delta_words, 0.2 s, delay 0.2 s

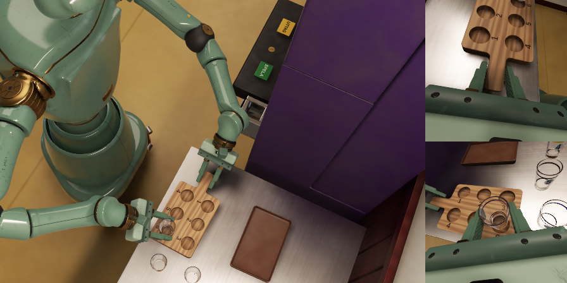R -24 1428 353, 82 57 -7, -9 1 -100, 45. L 84 1475 514, -35 65 -67, -89 0 46, 32. Camera 1495, 7 91 40, 100 -7 0

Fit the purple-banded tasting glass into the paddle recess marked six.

R left 1 down 2 close 10 L right 0 tipaway 0 close 10
